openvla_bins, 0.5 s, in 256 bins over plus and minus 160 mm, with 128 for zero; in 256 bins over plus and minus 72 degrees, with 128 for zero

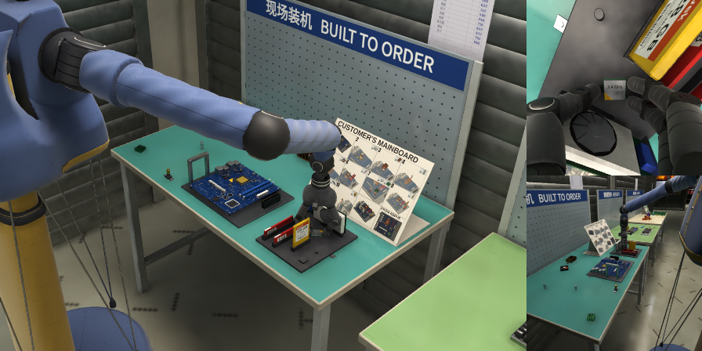R 182 177 2094, 0 84 55, -94 -18 27, 37, tips 0 -31 177, 15 28 177, -15 29 178. Base. Camera 1309, 1 -84 -54

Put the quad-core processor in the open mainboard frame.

127 128 128 128 128 128 48 128 132 128 128 123 128 128 124 128 128 128 128
